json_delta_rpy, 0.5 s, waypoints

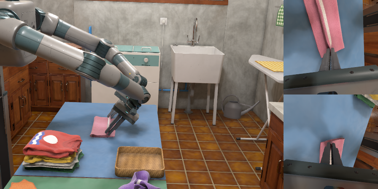R 526 -94 806, -61 5 -79, -79 2 62, 6. L 512 124 805, -61 -6 -79, -79 2 61, 4. Base. Camera 689 -1603 1476, 0 96 -30, 100 1 3

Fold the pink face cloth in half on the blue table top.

{"right": {"position": {"x": -2.0, "y": 0.0, "z": 2.0}, "rotation": {"roll": -0.3, "pitch": -0.7, "yaw": 0.1}, "grip": 0.07}, "left": {"position": {"x": -4.0, "y": 0.0, "z": 2.0}, "rotation": {"roll": 0.1, "pitch": -0.4, "yaw": 0.0}, "grip": 0.15}, "base": {"forward": 0.3, "left": 0.0, "turn_left": 0.0}}
